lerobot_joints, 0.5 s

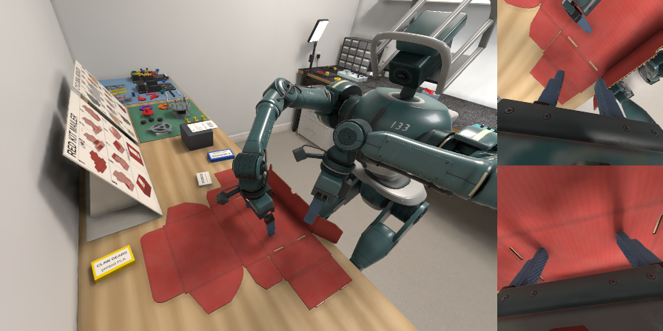R joints 106 -1 -126 55 -45 83 43, 518 -16 17, -24 0 -97, 0 -100 0, 110. L joints 113 34 -97 109 -84 85 17, 451 103 122, 24 0 -97, -82 -54 -20, 50. Torso joints 243. Base. Camera 797 346 535, -43 -68 -59, -86 50 5
{"right_j1.pos": 106.4, "right_j2.pos": -0.8, "right_j3.pos": -125.6, "right_j4.pos": 54.5, "right_j5.pos": -44.7, "right_j6.pos": 82.9, "right_j7.pos": 42.5, "right_grip.pos": 100, "left_j1.pos": 112.8, "left_j2.pos": 33.9, "left_j3.pos": -97.3, "left_j4.pos": 108.7, "left_j5.pos": -83.8, "left_j6.pos": 85.4, "left_j7.pos": 16.7, "left_grip.pos": 45, "t1.pos": 243.4, "forward.pos": 0.0, "left.pos": 0.0, "turn_left.pos": 0.0}

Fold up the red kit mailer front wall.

{"right_j1.pos": 112.7, "right_j2.pos": 4.0, "right_j3.pos": -125.8, "right_j4.pos": 71.8, "right_j5.pos": -54.0, "right_j6.pos": 69.2, "right_j7.pos": 53.1, "right_grip.pos": 100, "left_j1.pos": 106.4, "left_j2.pos": 37.6, "left_j3.pos": -99.1, "left_j4.pos": 89.5, "left_j5.pos": -76.9, "left_j6.pos": 85.9, "left_j7.pos": 27.9, "left_grip.pos": 45, "t1.pos": 243.3, "forward.pos": 0.0, "left.pos": 0.0, "turn_left.pos": 0.0}
